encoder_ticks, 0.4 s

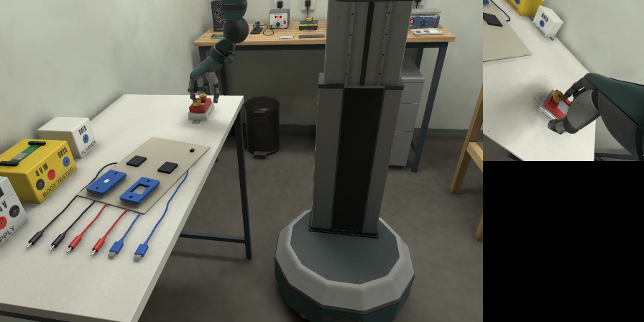R joints 87 67 112 -36 0, 103 -484 912, 0 0 -100, 6 -100 0, 34, tips 15 14 125, 15 83 126, 6 44 74. Torso joints 892. Base. Camera 1100 -109 1334, -82 -22 -53, -22 97 -7
3034,2808,3322,1641,2050,34,15,14,125,15,83,126,6,44,74,892,0,0,2048

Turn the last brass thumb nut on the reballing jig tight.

2999,2806,3353,1613,2049,32,15,14,125,15,80,126,6,44,73,892,0,0,2048
